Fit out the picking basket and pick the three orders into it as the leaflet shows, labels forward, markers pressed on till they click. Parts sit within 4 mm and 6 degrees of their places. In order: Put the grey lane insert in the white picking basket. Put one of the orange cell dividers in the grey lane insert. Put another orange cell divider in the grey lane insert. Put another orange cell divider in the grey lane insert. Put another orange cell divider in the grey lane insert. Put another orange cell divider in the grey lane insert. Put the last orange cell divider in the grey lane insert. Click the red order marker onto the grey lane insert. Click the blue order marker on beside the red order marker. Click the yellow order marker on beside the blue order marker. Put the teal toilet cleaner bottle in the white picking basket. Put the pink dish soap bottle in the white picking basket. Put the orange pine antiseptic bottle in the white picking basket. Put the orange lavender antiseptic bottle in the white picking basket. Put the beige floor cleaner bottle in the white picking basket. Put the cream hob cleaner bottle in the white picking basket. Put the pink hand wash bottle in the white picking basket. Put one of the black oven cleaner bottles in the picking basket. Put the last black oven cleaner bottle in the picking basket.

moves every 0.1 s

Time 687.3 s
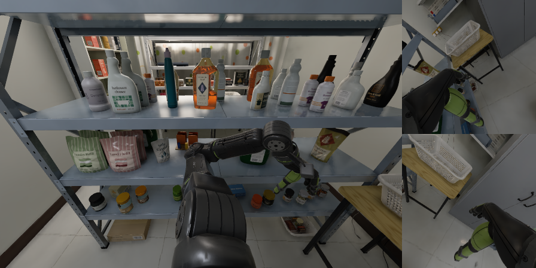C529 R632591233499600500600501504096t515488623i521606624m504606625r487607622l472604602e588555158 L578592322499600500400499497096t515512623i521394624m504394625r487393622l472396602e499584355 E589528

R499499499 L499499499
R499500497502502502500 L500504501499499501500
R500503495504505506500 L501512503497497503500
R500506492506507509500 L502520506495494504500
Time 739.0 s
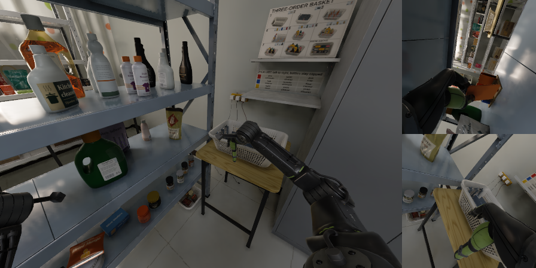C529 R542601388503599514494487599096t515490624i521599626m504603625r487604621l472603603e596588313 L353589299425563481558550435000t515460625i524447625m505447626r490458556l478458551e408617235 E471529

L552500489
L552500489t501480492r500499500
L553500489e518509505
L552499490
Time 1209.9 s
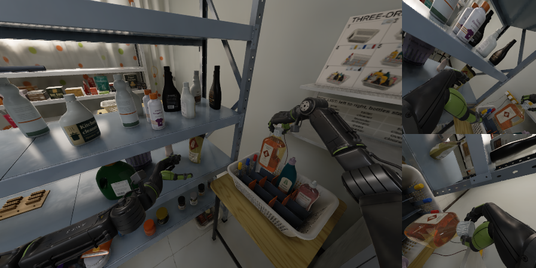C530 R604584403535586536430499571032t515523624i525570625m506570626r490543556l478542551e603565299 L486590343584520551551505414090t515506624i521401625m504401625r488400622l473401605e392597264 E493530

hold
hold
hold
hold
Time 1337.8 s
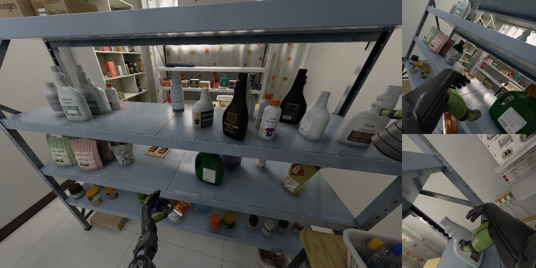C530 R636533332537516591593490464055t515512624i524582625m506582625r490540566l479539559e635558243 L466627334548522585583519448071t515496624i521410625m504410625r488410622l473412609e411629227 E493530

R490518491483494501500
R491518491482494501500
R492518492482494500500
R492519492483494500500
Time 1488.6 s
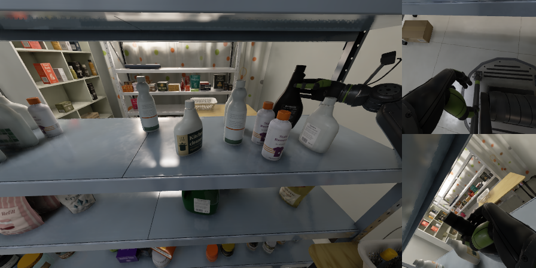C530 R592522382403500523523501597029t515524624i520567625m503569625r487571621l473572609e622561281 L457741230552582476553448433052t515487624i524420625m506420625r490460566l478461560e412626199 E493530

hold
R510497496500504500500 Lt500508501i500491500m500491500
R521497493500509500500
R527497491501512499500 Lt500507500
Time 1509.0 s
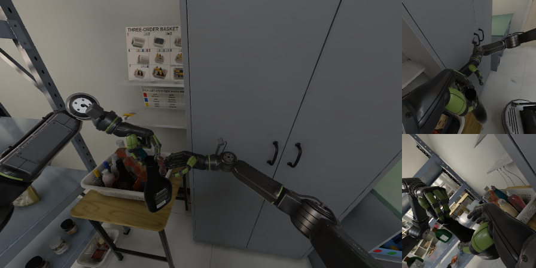C530 R475590339421507439439497579063t515508624i521585625m504586625r488586622l472588609e583600299 L460573333526592470424500435023t515473624i525436626m507435625r490457556l478459551e394567279 E493530

R504516496501504500500 L493498506500485500500
R501514494500504500500e505506493 L493499507500483500500
R500514494500504500500 L493499507500481500500
R500510495 L492499508500481500500
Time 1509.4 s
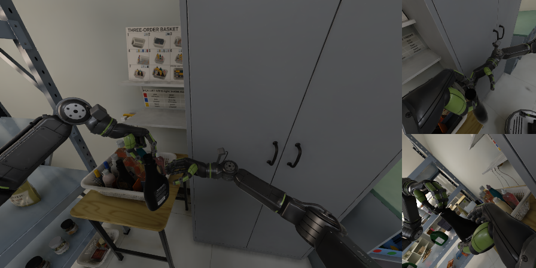C530 R475596338418508444444497583063t515508624i521585625m504586625r488586622l472588609e585603296 L457574337533592477444500417023t515473624i525436626m507435625r490457556l478459551e390567275 E493530

R501504497500501500500 L492498508501482500500
L492498508501482500500t504480494m499510496
L493498507500481500500
L492498507500481500500
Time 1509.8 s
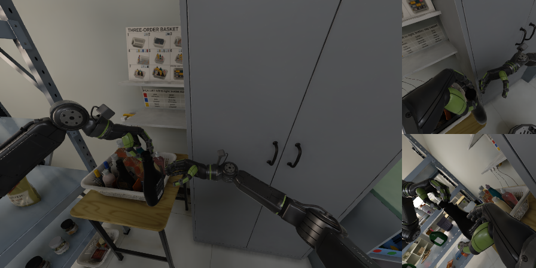C530 R475597338417508444444497583063t515508624i521585625m504586625r488586622l472588609e586604295 L454574341538592487469500405023t516473624i525436626m506435625r490457556l478459551e387567272 E493530

L492498507501481500500
L492498507501481500500
L491498508500482500500e497494497
L491498508500482500500
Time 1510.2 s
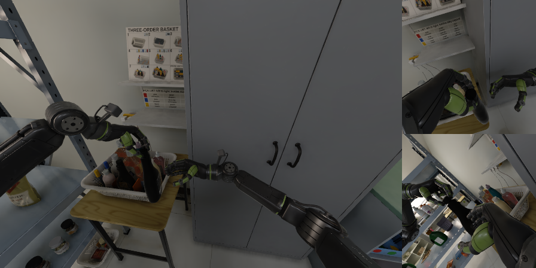C530 R475597338417508444444497583063t515508624i521585625m504586625r488586622l472588609e586604295 L450575346540592499497500400023t517473624i525436626m506435625r490457556l478459551e385565270 E493530

L490498507500481500500
L490498507500481500500
L490498508500481500500t501480494m500509497
L490498507500482500500
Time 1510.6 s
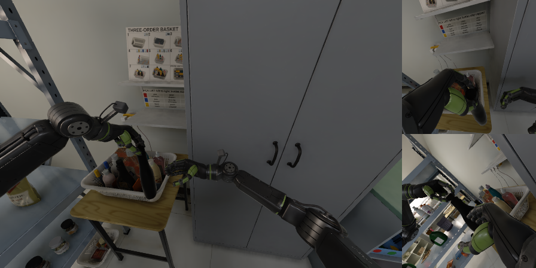C530 R475597338417508444444497583063t515508624i521585625m504586625r488586622l472588609e586604295 L445575350539592510526500404023t517473624i525436626m506435625r490457556l478459551e385564270 E493530

L490498507500482500500
L490498507501482501500
L490497508501481501500
L490497508500481500500
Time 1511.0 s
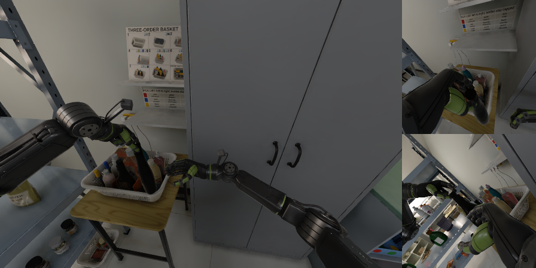C530 R475597338417508444444497583063t515508624i521585625m504586625r488586622l472588609e586604295 L439575354534592521552500415023t516473624i525436626m506435626r490457556l478459551e386563272 E493530

L490498507500481500500
L490498507500482500500
L490498508500482500500
L490498508500482501500
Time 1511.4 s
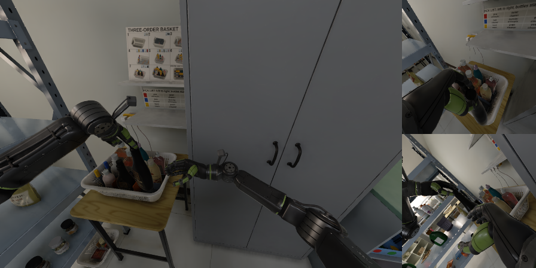C530 R475597338417508444444497583063t515508624i521585625m504586625r488586622l472588609e586604295 L434576359527592530574500433023t516473624i525436626m506435626r490457556l478459551e390562276 E493530

L490499509500481501500e511493512
L491501511500482500500
L492504512500483500500
L494507514501485500500
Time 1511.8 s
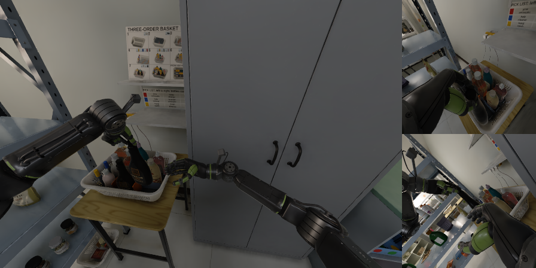C530 R475596338417508444444497583063t515508624i521585625m504586625r488586622l472588609e586604295 L430578365518592535589500455023t516473624i525436626m506435626r490457556l478459551e395560281 E493530

L495510516501488501500
L496512516500490501500
L498511515500492500500
L500510513501494500500
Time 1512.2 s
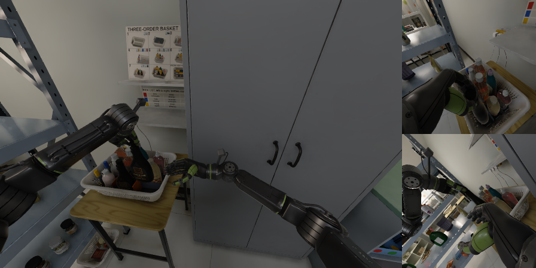C530 R475596338417508444444497583063t515508624i521585625m504586625r488586622l472588609e586604295 L428584372513592538595500468023t516473624i525436626m506435626r490457556l478459551e401562286 E493530

L501509511
L501508508500499500500
L501505505500499500500
L501501502
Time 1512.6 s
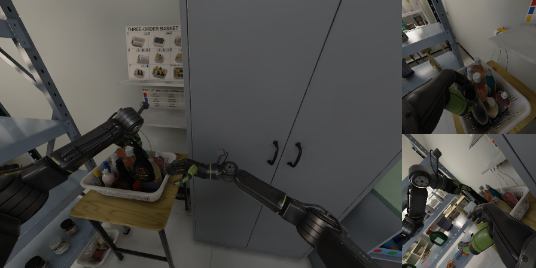C530 R475596338417508444444497583063t515508624i521585625m504586625r488586622l472588609e586604295 L428588376512592538596500470023t516473624i525436626m506435626r490457556l478459551e405564288 E493530

hold
hold
hold
hold
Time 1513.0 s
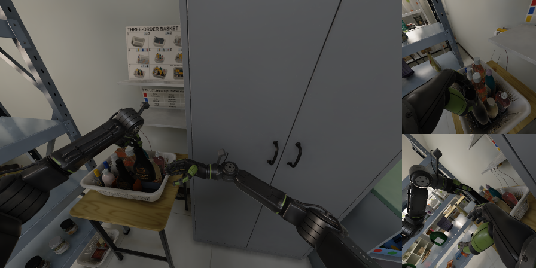C530 R475596338417508444444497583063t515508624i521585625m504586625r488586622l472588609e586604295 L428588376512592538596500471023t516473624i525436626m506435626r490457556l478459551e405564289 E493530

R500499498 L500496498
L500495498
hold
L500496498
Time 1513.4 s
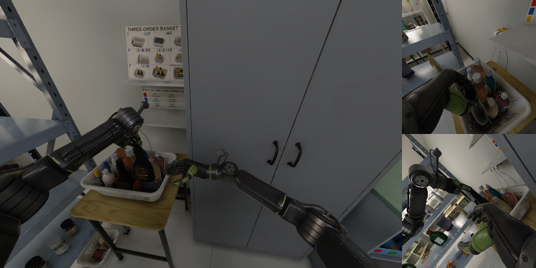C530 R475596337417508444444497583063t515508624i521585625m504586625r488586622l472588609e586604295 L428588376512592538596500471023t516473624i525436626m506435626r490457556l478459551e405564289 E493530

hold
hold
hold
hold
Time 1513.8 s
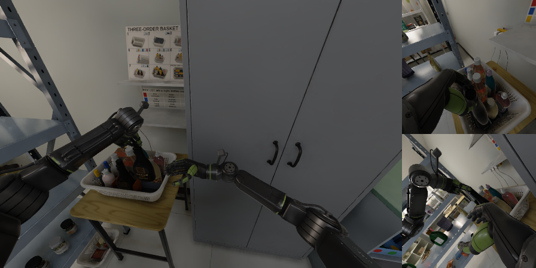C530 R475596337417508444444497583063t515508624i521585625m504586625r488586622l472588609e586604295 L428588376512592538596500471023t516473624i525436626m506435626r490457556l478459551e405564289 E493530

hold
hold
hold
hold
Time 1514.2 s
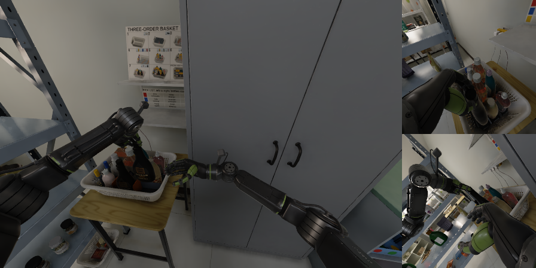C530 R475596337417508444444497583063t515508624i521585625m504586625r488586622l472588609e586604295 L428588376512592538596500471023t516473624i525436626m506435626r490457556l478459551e405564289 E493530

L501499497
L500501497500499500500
L499504497
L500507497500499500500
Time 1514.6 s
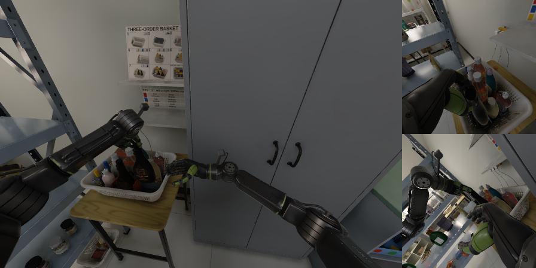C530 R475596337417508444444497583063t515508624i521585625m504586625r488586622l472588609e586604295 L427590376511592538596500472023t516473624i525436626m506435626r490457556l478459551e404565288 E493530

L500512497
L500515497501499501500
L500519497e500508499
L501522497500499500500e501507500
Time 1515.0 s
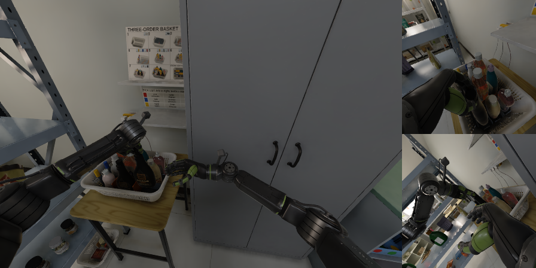C530 R475597337417508444444497583063t515508624i521585625m504586625r488586622l472588609e586604295 L427599375510592538596501473023t516473624i525436626m506435626r490457556l478459551e404569287 E493530

L501524498500499500500
L502523499500499501500
L503520499
L503517499500500501500
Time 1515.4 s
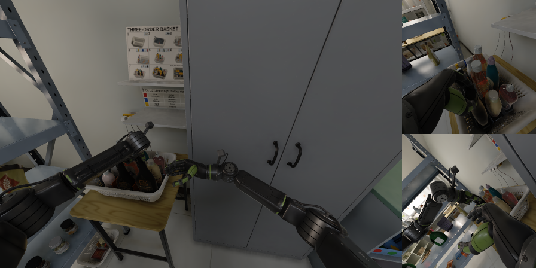C530 R475597337417508444444497583063t515508624i521585625m504586625r488586622l472588609e586604295 L428610375509592538597501474023t516473624i525436626m506435626r490457556l478459551e404574287 E493530

L502514499
L502510499500500501500
L502506499t501480494i497511496m500510495
L501503499
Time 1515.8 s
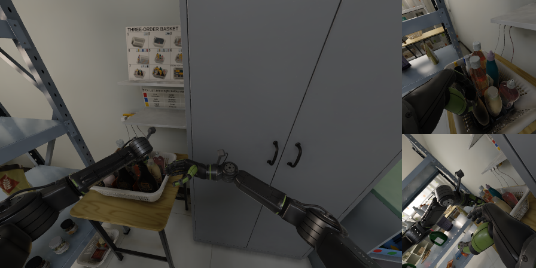C530 R475597337417508444444497583063t515508624i521585625m504586625r488586622l472588609e586604295 L428615376508592538597502474023t516473624i524436626m507435625r490457556l478459551e406577287 E493530

hold
L501498498
hold
hold
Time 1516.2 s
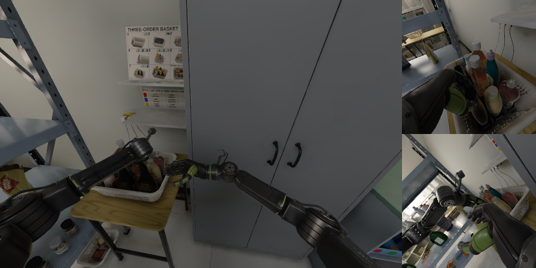C530 R475597337417508444444497583063t515508624i521585625m504586625r488586622l472588609e586604295 L428616375508592538597502474023t515474624i523436625m507435625r490457556l478459551e406577287 E493530

hold
hold
L500499498500501500500
L500500498
